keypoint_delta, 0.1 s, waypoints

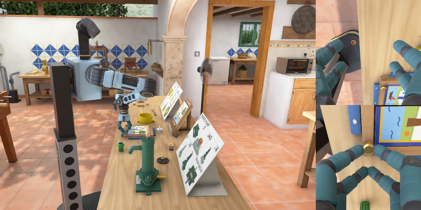R -224 650 1529, 0 100 -1, 100 0 7, 11, tips 19 -13 131, 19 14 131, -19 5 130, -19 -6 130. L -300 594 1879, 0 100 0, 100 0 6, 69, tips 18 42 131, 19 -43 132, -19 -43 131, -19 42 131. Base. Camera 706, 0 29 96, 100 -1 0

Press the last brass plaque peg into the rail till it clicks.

R500503500509500501488500499t500508497i500487495m500491496r500509496 L500500500500500500500500500t500500500i500500500m500500500r500500500 B500500500
